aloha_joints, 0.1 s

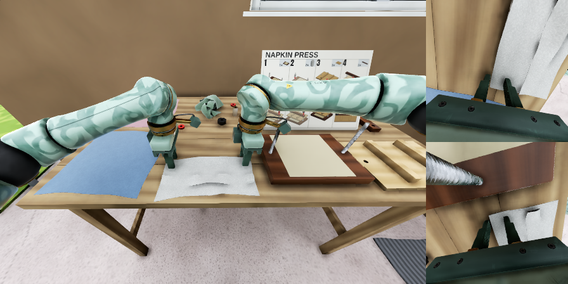R joints 123 30 -104 98 -109 98 -52, 556 -123 14, -1 0 -100, -100 3 1, 30. L joints 101 27 -75 97 131 -129 22, 558 111 14, -1 1 -100, -100 3 1, 30. Torso joints 143. Base. Head -3 41. Camera 247 -4 360, 75 -4 -66, -5 -100 0
[1.765, 0.478, -1.308, 1.687, 2.279, -2.243, 0.391, 0.27, 2.148, 0.518, -1.816, 1.714, -1.897, 1.716, -0.909, 0.27, 0.143, 0.000, 0.000, 0.000, -0.050, 0.721]

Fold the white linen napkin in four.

[1.756, 0.476, -1.307, 1.682, 2.267, -2.240, 0.384, 0.27, 2.141, 0.520, -1.819, 1.715, -1.900, 1.709, -0.907, 0.27, 0.143, 0.000, 0.000, 0.000, -0.050, 0.721]
